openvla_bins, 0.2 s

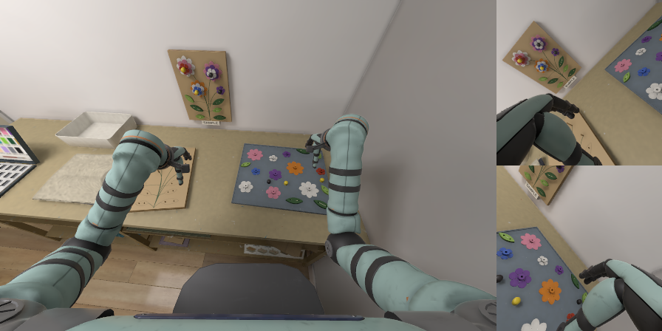R 226 -38 595, 0 64 77, 1 -77 64, 81, tips 13 -10 103, 18 89 104, 3 90 105. L -204 12 532, 0 64 77, -1 77 -64, 81, tips 13 10 103, 18 -89 104, 3 -90 105. Base. Head 0 48. Camera 670, 0 -64 -77

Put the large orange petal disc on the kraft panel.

128 128 128 128 128 128 255 128 128 128 128 128 128 128 128 128 128 128 128 128 128 128 255 128 128 128 128 128 128 128 128 128 128 128 128 128 128
